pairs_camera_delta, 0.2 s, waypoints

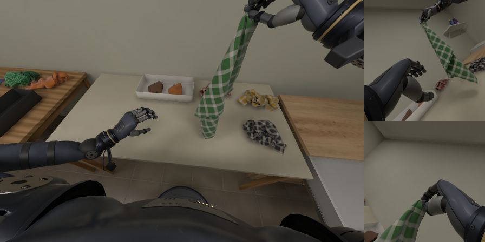R 160 -246 281, -54 -27 80, -32 -81 -49, 0, tips 12 48 120, 17 61 125, 4 59 125, -13 53 121, -27 55 109. L -131 9 511, 64 -9 76, -44 76 47, 60, tips 15 -9 124, 21 -84 125, 4 -84 125, -12 -85 122, -28 -87 109. Base. Head 8 55. Camera 1466, 0 -57 -82

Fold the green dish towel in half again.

R: position x=+0 y=+0 z=+0 thumb thumb_x=+8 thumb_y=+25 thumb_z=-15 index index_x=+3 index_y=-23 index_z=-9 middle middle_x=+1 middle_y=-11 middle_z=-5 ring ring_x=+0 ring_y=+0 ring_z=+0 little little_x=+0 little_y=+0 little_z=+0 | L: grip=+1 thumb thumb_x=+0 thumb_y=+0 thumb_z=+0 index index_x=+0 index_y=+0 index_z=+0 middle middle_x=+0 middle_y=+0 middle_z=+0 ring ring_x=+0 ring_y=+0 ring_z=+0 little little_x=+0 little_y=+0 little_z=+0 | base forward=+0 left=+0 turn_left=+0.0
